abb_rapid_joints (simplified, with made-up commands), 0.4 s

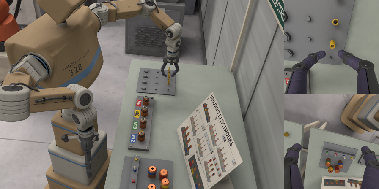R joints 130 51 -131 125 -70 15 39, 318 -341 276, 0 0 -100, -50 87 0, 126, tips 0 -74 146, 0 74 147. L joints 85 62 -116 77 -59 5 -48, 356 518 89, 0 -1 -100, 90 44 0, 26, tips 0 21 146, 0 -21 147. Torso joints 658. Base. Camera 758 -942 1245, -27 70 -66, 92 39 4
T_ROB_R: MoveAbsJ [130.5,50.9,-130.6,125.4,-69.8,15.3,38.6], v10, fine, tool0;
T_ROB_R: g_MoveTo 126.1;
T_ROB_R: Set_thumb [0.0,-74.4,146.1];
T_ROB_R: Set_index [0.0,73.7,146.7];
T_ROB_L: MoveAbsJ [84.6,62.3,-115.6,76.5,-59.3,4.7,-47.7], v10, fine, tool0;
T_ROB_L: g_MoveTo 25.6;
T_ROB_L: Set_thumb [0.0,21.4,146.5];
T_ROB_L: Set_index [0.0,-20.8,147.0];
Set_torso [658.3];
Set_base [0.0,0.0,0.0];

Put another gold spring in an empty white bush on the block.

T_ROB_R: MoveAbsJ [130.9,50.9,-130.5,125.5,-70.0,15.6,38.6], v10, fine, tool0;
T_ROB_R: Set_index [0.0,73.6,146.8];
T_ROB_L: MoveAbsJ [84.4,62.5,-116.0,75.3,-58.8,5.1,-48.8], v30, fine, tool0;
T_ROB_L: g_MoveTo 25.3;
T_ROB_L: Set_thumb [0.0,21.5,146.5];
T_ROB_L: Set_index [0.0,-20.9,146.9];
Set_torso [655.6];
Set_base [0.2,0.0,0.0];
